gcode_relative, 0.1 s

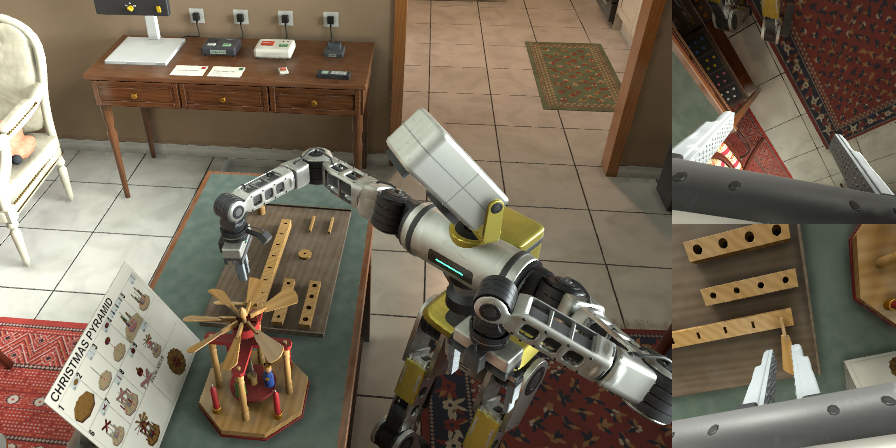R 303 -506 954, -4 5 -100, 77 64 0, 19. L 310 230 1150, 0 0 -100, 0 100 0, 110. Base. Camera 1022 627 2097, -54 -59 -60, -72 69 -2

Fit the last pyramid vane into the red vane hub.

T1 G91 G1 X-1.2 Y1.0 Z-22.2 A0.0 B0.1 C-0.6 S18.8
